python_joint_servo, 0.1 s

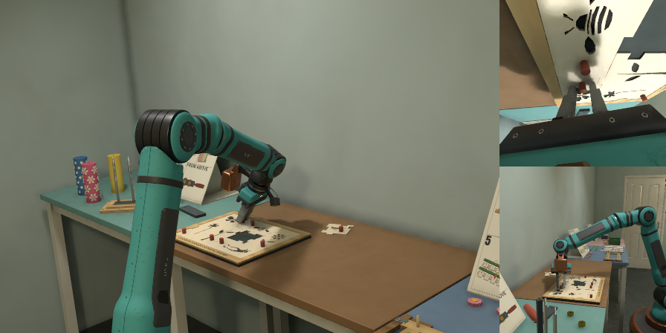R joints -38 17 98 33 66 -98, 586 547 810, -26 43 -86, -85 -52 0, 24. Camera -192 -1254 1466, 40 88 -24, 90 -43 -7
arm.servo_j([-0.658, 0.297, 1.705, 0.584, 1.145, -1.716])
arm.gripper.move(0.024)

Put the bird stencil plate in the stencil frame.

arm.servo_j([-0.657, 0.297, 1.703, 0.583, 1.148, -1.714])
arm.gripper.move(0.032)
